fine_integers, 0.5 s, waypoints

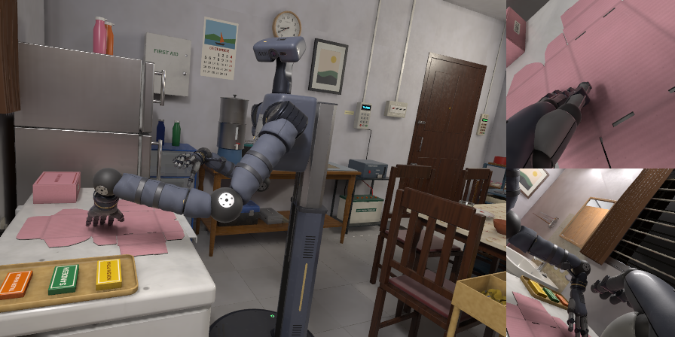R 380 -36 988, 26 70 -66, 22 62 75, 96, tips 15 -12 123, 21 106 124, 4 106 125, -13 107 122, -28 104 102. L 575 269 845, -3 8 -100, -36 93 9, 32, tips 55 -104 74, 26 -143 98, 3 -158 97, -17 -145 97, -40 -121 88. Base. Camera 313 1218 1281, -15 -97 -19, -99 13 10
37979,-3645,98824,4670,26940,12146,9600,1497,-1207,12305,2110,10568,12423,395,10636,12531,-1254,10673,12161,-2815,10439,10221,57532,26865,84542,5689,-30760,-1338,3170,5543,-10371,7408,2561,-14323,9758,323,-15759,9659,-1746,-14512,9688,-3964,-12118,8756,0,0,0

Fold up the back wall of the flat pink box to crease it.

31899,-3845,96824,5471,25585,13430,9600,1492,-1200,12307,2112,10562,12425,393,10631,12533,-1256,10666,12164,-2816,10434,10224,52179,24551,83542,5798,-30642,-1580,2823,5586,-10349,7420,2818,-14424,9551,549,-15081,10446,-1724,-14486,9719,-3966,-12326,8448,-1,0,2
